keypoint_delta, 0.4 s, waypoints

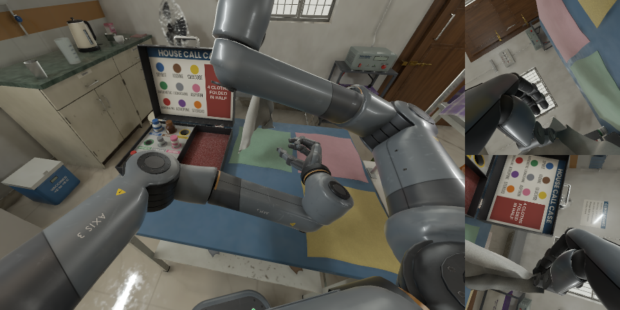R 70 159 481, 65 57 50, -60 -1 80, 0, tips 15 36 124, 24 48 124, 6 47 125, -14 43 56. L 171 370 392, -57 18 80, -82 0 -58, 34, tips 16 -22 124, 26 -72 124, 6 -72 124, -13 -40 66. Base. Head -11 46. Camera 521, 0 72 70, 100 0 0

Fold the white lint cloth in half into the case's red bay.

R500500500t503520493i499493497m500492496r500500500 L500500500t500501500i500500500m500500500r500499500 B500500500
